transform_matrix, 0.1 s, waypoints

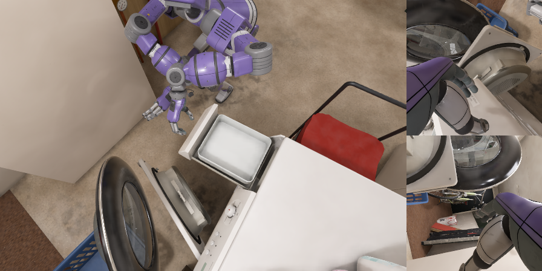R 613 116 701, 66 -52 -55, 75 50 43, 96, tips 15 -12 123, 21 106 124, 4 106 125, -13 107 122. L 580 319 802, -15 51 -85, -99 -4 15, 50, tips 15 -14 125, 21 -79 126, 4 -79 126, -12 -80 122. Camera 780 627 1691, -22 -23 -95, -67 74 -2
right matrix: -0.048 0.752 0.657 0.613 0.698 0.496 -0.516 0.116 -0.714 0.434 -0.549 0.701; gripper: 0.096; thumb: 0.015 -0.012 0.123; index: 0.021 0.106 0.124; middle: 0.004 0.106 0.125; ring: -0.013 0.107 0.122
left matrix: -0.048 -0.988 -0.149 0.580 -0.860 -0.036 0.510 0.319 -0.509 0.153 -0.847 0.802; gripper: 0.050; thumb: 0.015 -0.014 0.125; index: 0.021 -0.079 0.126; middle: 0.004 -0.079 0.126; ring: -0.012 -0.080 0.122

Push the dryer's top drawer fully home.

right matrix: -0.048 0.753 0.656 0.613 0.698 0.495 -0.517 0.115 -0.714 0.434 -0.550 0.701
left matrix: -0.048 -0.988 -0.148 0.578 -0.861 -0.034 0.508 0.331 -0.507 0.151 -0.849 0.802; gripper: 0.049
